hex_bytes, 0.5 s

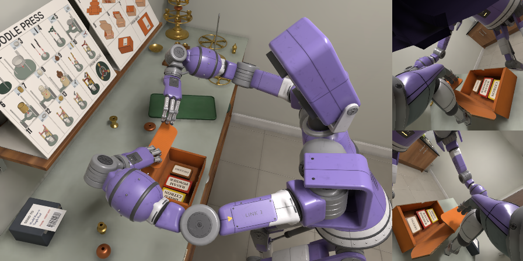R -39 753 850, -24 91 -33, 18 -30 -94, 90, tips 15 -6 124, 21 99 126, 4 99 126, -13 100 122. L -101 799 634, 3 90 43, -76 30 -57, 92, tips 15 6 124, 21 -100 125, 4 -100 125, -13 -100 122. Base. Camera 1000, 6 69 72, 100 -8 0

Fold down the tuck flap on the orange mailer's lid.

8CB761A0B77183366610E8008008008008008008008008008008008008008008008008008001278008008008017FE80D7FA80C808800800800800800800
